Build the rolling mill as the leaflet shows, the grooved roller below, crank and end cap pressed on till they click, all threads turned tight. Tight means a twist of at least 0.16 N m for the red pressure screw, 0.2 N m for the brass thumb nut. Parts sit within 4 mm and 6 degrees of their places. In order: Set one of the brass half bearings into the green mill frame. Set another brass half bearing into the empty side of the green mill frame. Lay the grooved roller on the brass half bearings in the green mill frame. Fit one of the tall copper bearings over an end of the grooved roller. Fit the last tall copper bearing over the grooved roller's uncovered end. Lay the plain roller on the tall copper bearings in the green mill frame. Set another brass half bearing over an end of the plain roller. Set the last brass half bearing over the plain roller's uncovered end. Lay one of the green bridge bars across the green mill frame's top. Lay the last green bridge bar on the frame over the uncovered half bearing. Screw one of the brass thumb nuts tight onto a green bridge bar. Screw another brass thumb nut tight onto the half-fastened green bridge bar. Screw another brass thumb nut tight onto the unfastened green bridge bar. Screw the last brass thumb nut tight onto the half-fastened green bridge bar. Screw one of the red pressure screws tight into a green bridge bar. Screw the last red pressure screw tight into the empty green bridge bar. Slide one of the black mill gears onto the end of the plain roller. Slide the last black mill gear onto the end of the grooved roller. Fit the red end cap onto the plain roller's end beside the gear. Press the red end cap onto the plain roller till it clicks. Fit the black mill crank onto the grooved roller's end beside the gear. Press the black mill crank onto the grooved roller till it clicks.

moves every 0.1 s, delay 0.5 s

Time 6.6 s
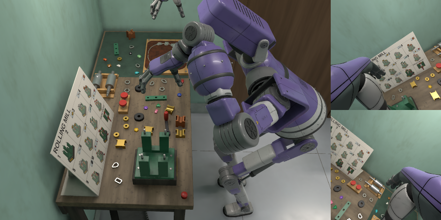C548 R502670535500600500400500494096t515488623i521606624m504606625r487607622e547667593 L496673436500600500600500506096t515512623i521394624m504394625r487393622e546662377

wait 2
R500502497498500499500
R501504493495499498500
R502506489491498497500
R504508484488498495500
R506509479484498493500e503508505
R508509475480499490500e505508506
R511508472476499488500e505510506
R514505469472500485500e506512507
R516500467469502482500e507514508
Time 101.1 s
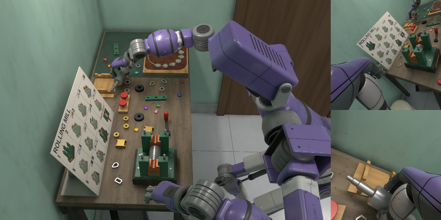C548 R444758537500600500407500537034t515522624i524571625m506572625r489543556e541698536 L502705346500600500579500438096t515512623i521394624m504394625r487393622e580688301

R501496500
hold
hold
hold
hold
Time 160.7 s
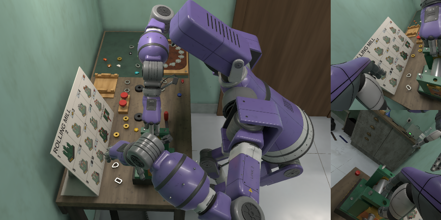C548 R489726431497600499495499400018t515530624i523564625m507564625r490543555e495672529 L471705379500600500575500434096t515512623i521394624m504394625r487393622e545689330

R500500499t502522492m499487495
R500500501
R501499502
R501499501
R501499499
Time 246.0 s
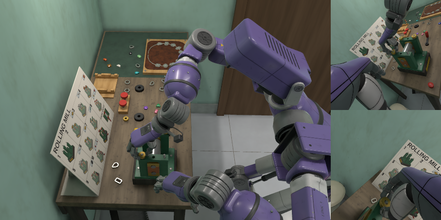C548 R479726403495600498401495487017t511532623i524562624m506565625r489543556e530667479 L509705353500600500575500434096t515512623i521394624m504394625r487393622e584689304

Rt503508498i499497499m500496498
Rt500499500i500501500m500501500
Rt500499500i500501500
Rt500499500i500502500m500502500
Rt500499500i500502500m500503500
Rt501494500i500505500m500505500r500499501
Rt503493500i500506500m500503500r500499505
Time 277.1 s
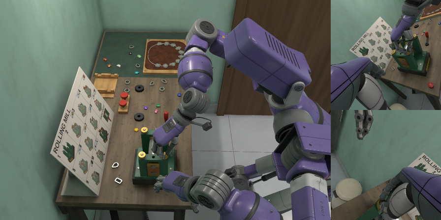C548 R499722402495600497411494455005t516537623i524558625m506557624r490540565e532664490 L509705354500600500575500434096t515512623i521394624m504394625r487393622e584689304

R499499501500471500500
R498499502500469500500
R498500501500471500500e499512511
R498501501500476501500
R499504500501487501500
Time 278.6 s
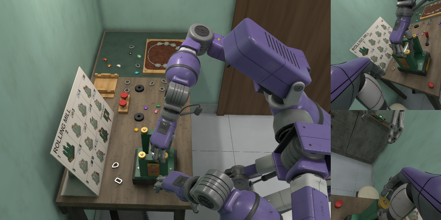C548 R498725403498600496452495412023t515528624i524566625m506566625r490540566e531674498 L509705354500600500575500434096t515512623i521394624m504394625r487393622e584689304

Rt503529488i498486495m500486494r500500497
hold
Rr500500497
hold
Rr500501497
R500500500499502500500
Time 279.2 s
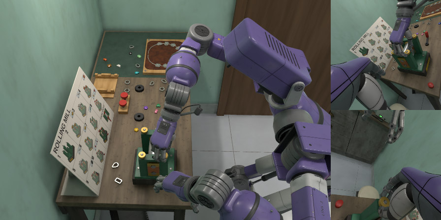C548 R498726403498600496452495412017t515531623i524564624m506564624r490540563e531674498 L509705354500600500575500434096t515512623i521394624m504394625r487393622e584689304

R500500500499510500500
R500500499500517500500r500501499
R500500499500520500500
R499500499500520500500
R499500500500518500500t508529488i498488496r499501499
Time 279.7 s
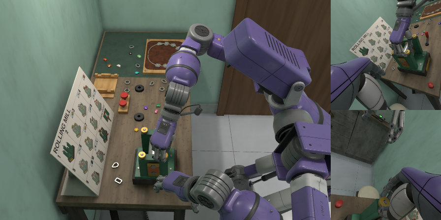C548 R498725403498600496452495413017t515531624i523563624m507563624r490541558e531674498 L509705354500600500575500434096t515512623i521394624m504394625r487393622e584689304

R499500500500516501500
R499500500500515501500e501490490
R498500501500513500500t512529488m498484493
R498500501500512500500
R498499501500510500500t515529488
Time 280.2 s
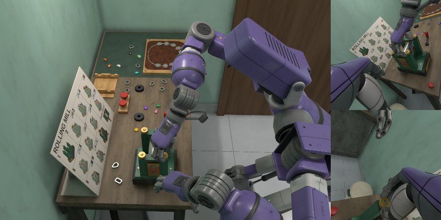C548 R499726403497600496428495430017t510531623i524562624m507564625r490542556e531670496 L509705354500600500575500434096t515512623i521394624m504394625r487393622e584689304

R498499501501508500500
R498499501501506500500t516529488
R499500501500499500500
R499500501
hold
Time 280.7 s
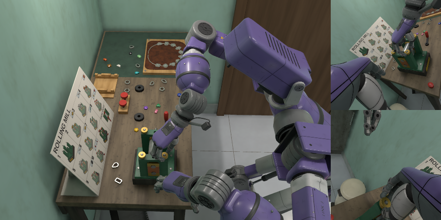C548 R499726402495600497416494446016t507532623i524561624m506565625r489543556e531666492 L509705353500600500575500434096t515512623i521394624m504394625r487393622e584688304

hold
hold
R499500501t509521492i498493497m500488495
Rt502506499i499498500m500496499
Rt494498500i500501500m500501500
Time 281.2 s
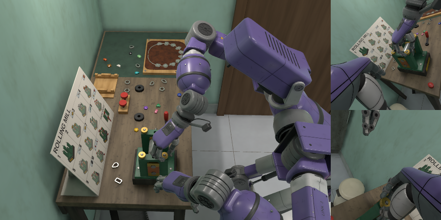C548 R499725402495600497414494450016t512531623i524561624m505565625r489543556e531666491 L509705354500600500575500434096t515512623i521394624m504394625r487393622e584688304

Rt495498500i500502500m500501500
Rt496498500i500502500m500501500
Rt498498500i500503500m500502500
Rt499493500i500507501m500506500r500499502
Rt501492500i500509501r500499505
Rt502494500i500506501m501502500
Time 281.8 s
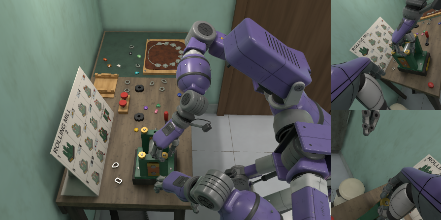C548 R499725402495600497414494450018t516531624i524561624m505566625r489543556e531666491 L509705353500600500575500434096t515512623i521394624m504394625r487393622e584688304

Rt502498500m501500500r501499505
R500497500t501498500i500503500m501502500r501499505
R500486500t501496501i500505500m500505500r500499505
R499476502500501500500r500499503
R496473509500502500500t500497500
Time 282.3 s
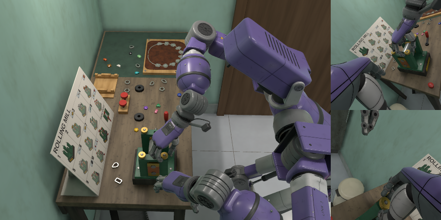C548 R499725402495600497413494450032t513523624i524569625m505572625r489542558e531666491 L509705354500600500575500434096t515512623i521394624m504394625r487393622e584688304

R491478519500503500500e508490516
R483486533500504499500e509495525
R477495544500505499500e509503533
R473504552500507499500e510508537
R472511557500508499500e510512536
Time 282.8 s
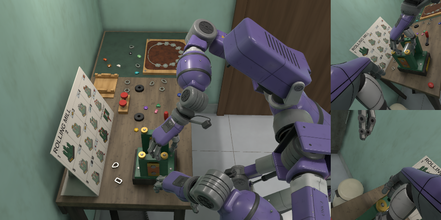C548 R499720403495600497413494451043t515518625i524576626m506576625r490540565e532664491 L509705354500600500575500434096t515512623i521394624m504394625r487393622e584688304

R471516559501509499500e511514535
R471519557501510499500e511515531
R471521556501511499500e510515526
R471522555501511500500
R471524555501511499500
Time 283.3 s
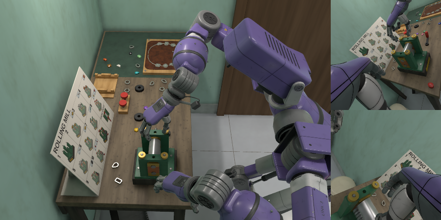C548 R491714417496600497410495457045t515517624i524577626m506577625r490540566e537663505 L509705354500600500575500434096t515512623i521394624m504394625r487393622e584689304

R472526556500510499500
R473527554500510499500e506517514
R473528553501510500500e504515510
R473530553501510500500e501515506
R474531552500509500500e499516504
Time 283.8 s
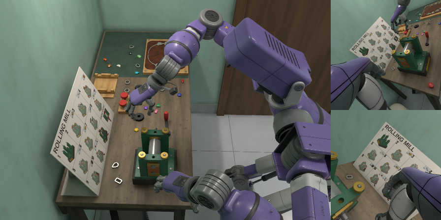C548 R475724450497600499403497475045t515517624i524577626m506577625r490540566e542671520 L509705353500600500575500434096t515512623i521394624m504394625r487393622e584688304

R475533549500508499500
R477532543500506500500
R483531533501505500500
R489525521
R495514509500502500500
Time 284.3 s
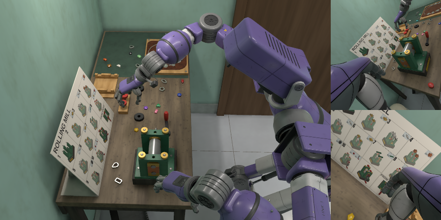C548 R460739479499600500400499493045t515517624i524577626m506577625r490540566e545680527 L509705354500600500575500434096t515512623i521394624m504394625r487393622e584688304

R498504503500501501500
hold
hold
hold
hold
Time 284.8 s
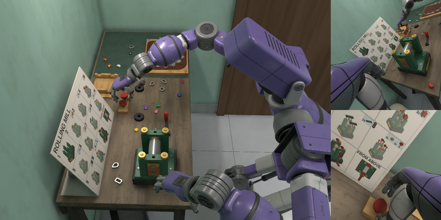C548 R450755499501600500400501503045t515517624i524577626m506577625r490540566e543690526 L509705354500600500575500434096t515512623i521394624m504394625r487393622e584688304

R500501499
R499503498500499500500
R498506498
R499506499
R500506499
R500505499
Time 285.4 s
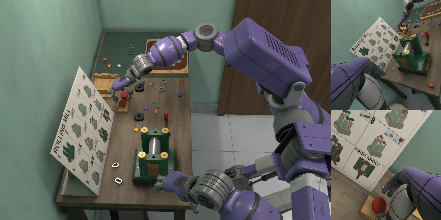C548 R450756500500600500400500504045t515517624i524577626m506577625r490540566e543690526 L509705354500600500575500434096t515512623i521394624m504394625r487393622e584688304

R500506500
R500506500
R500505500
hold
hold
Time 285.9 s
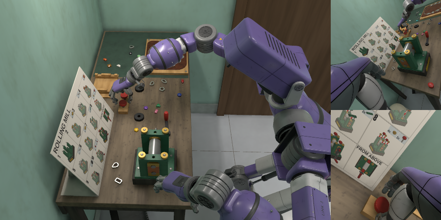C548 R449759499500600500400500503045t515517624i524577626m506577625r490540566e542692525 L509705354500600500575500434096t515512623i521394624m504394625r487393622e584688304

Rt500504500i500496500m500496500
Rt500510500i500491500m500491500
Rt500503500i500497500m500497500
Rt500506499i500497499m500498499r500500499
Rt501511498i499495499m500495498r500500497
Rt501515497i499492499m500493498
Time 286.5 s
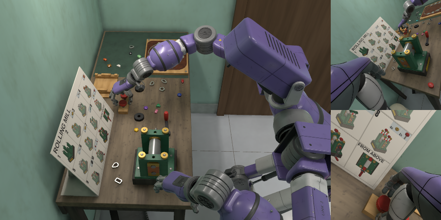C548 R449761499500600500400500503045t515517624i524577626m506577625r490540566e542693525 L509705354500600500575500434096t515512623i521394624m504394625r487393622e584688304

Rr500500497
Rm500493498r500500497
Ri499493498
Rt501513497r500500497
hold
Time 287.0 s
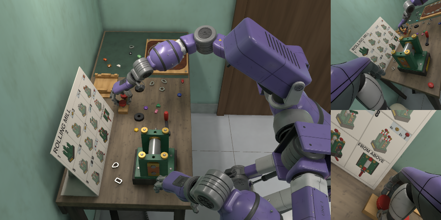C548 R449761499500600500400500503030t515525624i524570625m506571625r490540565e542693525 L509705354500600500575500434096t515512623i521394624m504394625r487393622e584688304

R500497500r500501497
R500486500e501490501
R500474499
R504468494r500501499
R508466486
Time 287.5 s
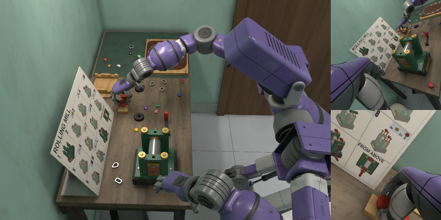C548 R449761499500600500400500503028t515526624i524568625m506569625r490540560e542693525 L509705354500600500575500434096t515512623i521394624m504394625r487393622e584688304

R515465474500500499500
R522462462r500501499e504476500
R526463454e503474497
R529464450e500475493
R530468449e498479490
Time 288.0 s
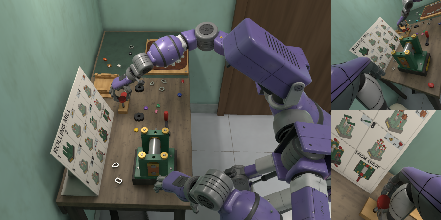C548 R450754499500600500400500503028t515526624i523568625m506569625r490541557e543688526 L509705354500600500575500434096t515512623i521394624m504394625r487393622e584689304

R530467448e496478486
R531469447e495476482
R531471447500500500500
R531474447
R532476445
